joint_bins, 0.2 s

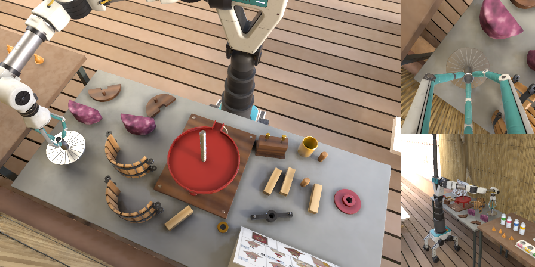R joints 88 67 -99 59 -85 77 71, 561 -576 123, 0 0 -100, -17 99 0, 23, tips 0 -17 199, 16 9 199, -16 10 199. Torso joints 345. Base. Camera 855 126 1091, -45 -18 -88, -33 94 -2

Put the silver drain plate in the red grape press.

147 133 127 157 124 144 150 12 128 129 128 127 127 128 129 127 128 128 128 128 128
